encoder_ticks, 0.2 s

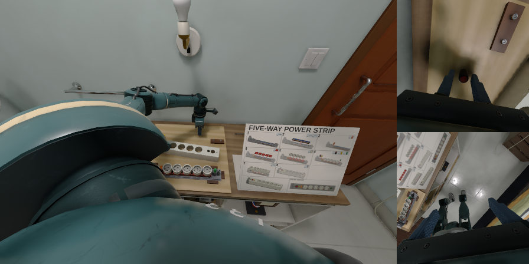R joints 134 48 -104 111 -57 98 -118, 368 -196 437, 0 0 -100, 0 -100 0, 110. L joints 58 59 -77 65 82 -70 -41, 484 478 41, 0 0 -100, -72 -69 0, 37. Torso joints 451. Base. Head 47 45. Camera 85 60 601, 48 52 -70, 73 -68 0
3569,2599,863,3316,1404,3160,702,110,2709,2719,1169,2782,2978,1257,1581,37,451,0,0,2048,2585,2555

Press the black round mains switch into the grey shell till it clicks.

3569,2599,863,3316,1404,3160,702,110,2704,2716,1169,2780,2976,1262,1581,37,451,0,0,2048,2585,2555
